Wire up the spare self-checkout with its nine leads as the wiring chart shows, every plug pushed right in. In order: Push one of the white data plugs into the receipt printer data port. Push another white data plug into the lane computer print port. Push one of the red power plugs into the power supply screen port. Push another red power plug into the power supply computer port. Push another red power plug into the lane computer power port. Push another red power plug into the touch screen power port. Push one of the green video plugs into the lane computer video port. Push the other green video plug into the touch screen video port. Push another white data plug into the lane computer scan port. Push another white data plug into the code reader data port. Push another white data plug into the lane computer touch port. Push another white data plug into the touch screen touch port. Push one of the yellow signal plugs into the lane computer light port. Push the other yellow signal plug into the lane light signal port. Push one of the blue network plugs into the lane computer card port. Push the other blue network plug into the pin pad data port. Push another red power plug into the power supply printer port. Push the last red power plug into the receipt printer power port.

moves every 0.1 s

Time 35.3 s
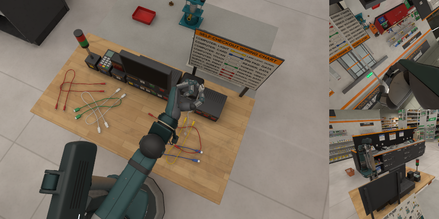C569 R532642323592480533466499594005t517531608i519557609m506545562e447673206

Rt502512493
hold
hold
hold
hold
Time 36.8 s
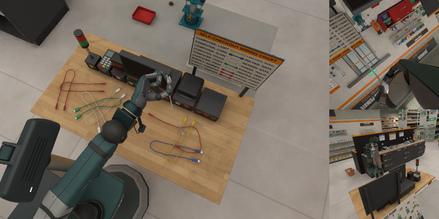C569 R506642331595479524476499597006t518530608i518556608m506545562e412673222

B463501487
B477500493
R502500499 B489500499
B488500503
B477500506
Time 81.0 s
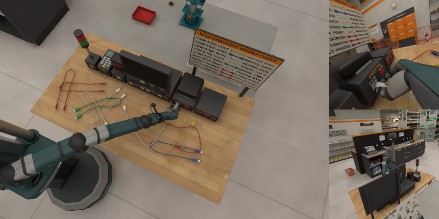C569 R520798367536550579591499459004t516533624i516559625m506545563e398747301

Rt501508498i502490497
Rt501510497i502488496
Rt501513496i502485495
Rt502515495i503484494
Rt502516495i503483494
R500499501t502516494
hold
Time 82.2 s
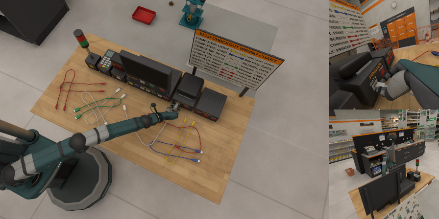C569 R520798367536550579591499459003t516534623i516559626m506545563e398748301

R500502506
R499501507
hold
R499500506
hold
R499501506t504518494i504479492
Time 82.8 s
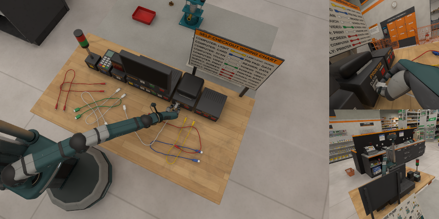C569 R520798368535550579591499460003t515534623i516560626m506545563e398749301

R499501507t505529487i507468484m500500501
R500501509t506535482i508463478
R500501510t506535482i507461477
Rm500500499
Ri508462478
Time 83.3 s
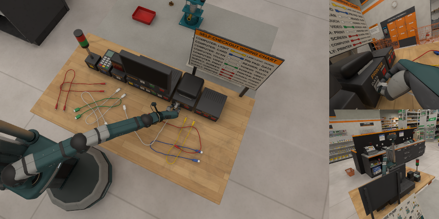C569 R521798369535550579592499460001t517536623i516559625m506545563e398751301

R498501506
hold
R498501505
hold
hold
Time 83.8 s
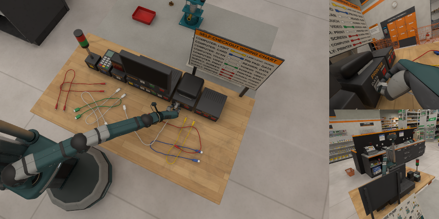C569 R521798369535550579592499460001t517536623i516559625m507545562e398751301

R499501503t503527488i506470485
R499500501t501510497i502489497
Rt500499500i500501500
Rt500497500i500503500
Rt500495500i499504500
R499501500t500494500i500504499m500499505
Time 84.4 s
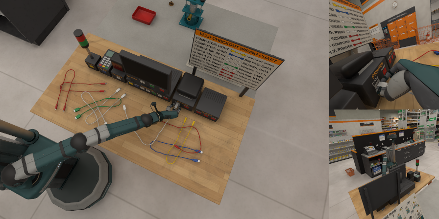C569 R521798369535550579592499460007t517533623i515564626m507545562e398751302

R497500494500500500500t499495501i500503499m500499504
R495499487500501500500m500499508
R493498484500501500500m500500504
R493499485500501500500i500499500
R495499490m500500502
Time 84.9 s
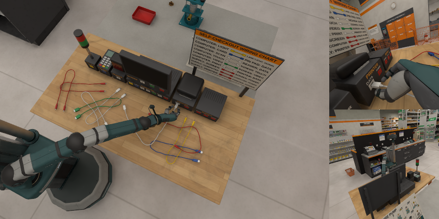C569 R518798364537550578591498458013t516527624i515567625m507543570e398741300

hold
Rm500500502
Rm500500502
Rt500505500i500496500m500500503
R500500500500500500500
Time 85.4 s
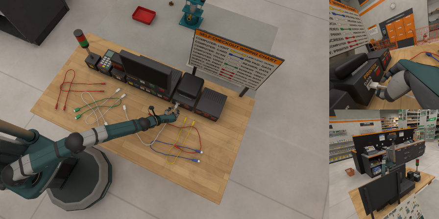C569 R518798362537550578591498458009t516529624i515564625m507543573e398740299

Rt499505500
Rt499504500i500496500
Rt499504500i500496500
Ri500496500
Rt501505499i501495499
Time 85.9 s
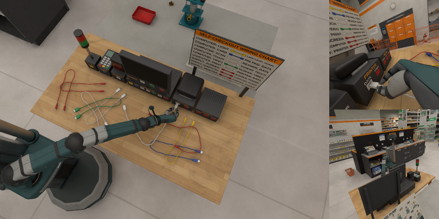C569 R518798363537550578591499458000t515535624i516558625m507543574e398740299

Rt502519493i503482493m500500498
Rt501508498i501493498m499500500
Rt502517493i503485493m500500497
Rt503522490i504479490m500500497
Rt503521491i504480491
Rt501515494i502486494m500500497
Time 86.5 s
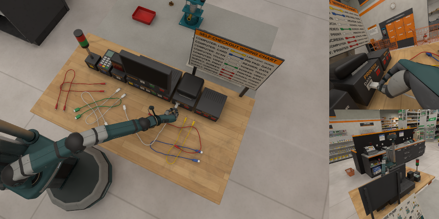C569 R518798363537550578591498458000t515541623i517551623m506543571e398740299

R500501501t502509497i501493497m500500497
R500501502t501502499i500499500m500500497
R500501503t501501500i500501501m500500497
R501500504t500498501i499502501m500501498
R501500504500500500500
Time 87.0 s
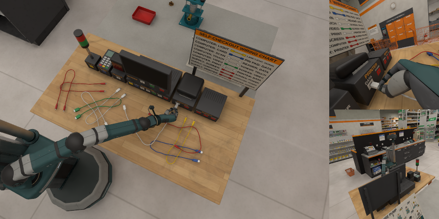C569 R518798363537550578591499458000t515541623i517552624m507544566e398741299

R501500504t500495501i499506501m500498505
R501501504i499507502
R501501504500500500500i499507502
R501501504i499505502m500500502
R501501503i499504501m500501502
